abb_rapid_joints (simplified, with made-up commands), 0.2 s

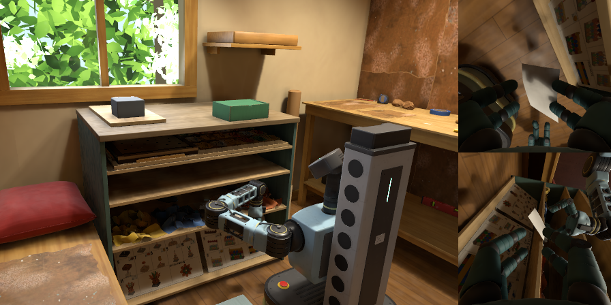R joints 46 77 -92 130 -129 -24 169, 381 -76 304, 47 88 -4, -15 12 98, 24, tips 19 -20 131, 19 20 131, -19 20 131, -19 -20 131. L joints 93 29 -87 102 93 -93 -137, 442 63 336, 0 0 -100, 87 -50 1, 44, tips 19 30 114, 19 -30 114, -19 -30 114, -19 30 114. Torso joints 36. Base. Camera -752 958 1180, 81 -50 -29, -51 -86 4
T_ROB_R: MoveAbsJ [46.3,76.7,-91.9,129.7,-128.5,-23.7,168.5], v10, fine, tool0;
T_ROB_R: g_MoveTo 24.0;
T_ROB_R: Set_thumb [18.5,-20.4,130.8];
T_ROB_R: Set_index [18.6,19.8,131.2];
T_ROB_R: Set_middle [-18.6,19.6,131.1];
T_ROB_R: Set_ring [-18.6,-19.9,131.0];
T_ROB_L: MoveAbsJ [92.7,29.2,-87.4,101.7,92.8,-93.0,-137.2], v10, fine, tool0;
T_ROB_L: g_MoveTo 44.2;
T_ROB_L: Set_thumb [18.6,30.3,114.2];
T_ROB_L: Set_index [18.6,-30.1,114.2];
T_ROB_L: Set_middle [-18.6,-30.1,114.1];
T_ROB_L: Set_ring [-18.6,30.1,114.1];
Set_torso [36.3];
Set_base [0.0,0.0,0.0];

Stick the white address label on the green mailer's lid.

T_ROB_R: MoveAbsJ [47.0,70.3,-92.5,121.8,-137.2,-30.9,164.3], v200, fine, tool0;
T_ROB_R: Set_thumb [18.5,-20.5,130.8];
T_ROB_R: Set_index [18.6,19.5,131.1];
T_ROB_R: Set_middle [-18.6,19.1,131.5];
T_ROB_R: Set_ring [-18.6,-19.6,130.9];
T_ROB_L: g_MoveTo 44.3;
T_ROB_L: Set_thumb [18.6,32.2,113.9];
T_ROB_L: Set_index [18.6,-30.5,114.1];
T_ROB_L: Set_middle [-18.6,-29.9,114.2];
T_ROB_L: Set_ring [-18.6,30.5,113.9];
